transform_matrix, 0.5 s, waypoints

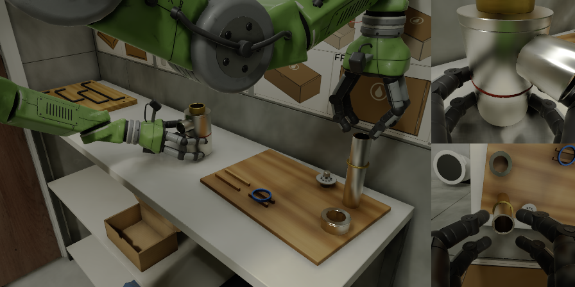R 509 -428 178, 0 1 -100, 20 98 1, 29, tips 18 -23 147, 18 23 147, -18 23 146, -18 -23 147. L 585 -42 32, 61 -75 -26, -78 -63 -1, 56, tips 18 36 146, 18 -36 146, -18 -37 146, -18 38 146. Base. Camera -93 -475 426, 78 44 -45, 48 -88 -3
right matrix: -0.979 0.202 -0.001 0.509 0.202 0.979 0.008 -0.428 0.002 0.008 -1.000 0.178; gripper: 0.029; thumb: 0.018 -0.023 0.147; index: 0.018 0.023 0.147; middle: -0.018 0.023 0.146; ring: -0.018 -0.023 0.147
left matrix: 0.161 -0.777 0.609 0.585 -0.209 -0.630 -0.748 -0.042 0.964 -0.007 -0.264 0.032; gripper: 0.056; thumb: 0.018 0.036 0.146; index: 0.018 -0.036 0.146; middle: -0.018 -0.037 0.146; ring: -0.018 0.038 0.146
base: 0.000 0.000 0.000

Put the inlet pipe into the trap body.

right matrix: -0.978 0.211 0.000 0.513 0.211 0.978 -0.001 -0.428 0.000 -0.001 -1.000 0.122; thumb: 0.019 -0.023 0.147; middle: -0.018 0.024 0.146
left matrix: 0.159 -0.776 0.610 0.585 -0.204 -0.630 -0.749 -0.042 0.966 -0.006 -0.259 0.032; gripper: 0.041; thumb: 0.019 0.005 0.136; index: 0.019 0.012 0.124; middle: -0.017 0.011 0.126; ring: -0.017 -0.009 0.129
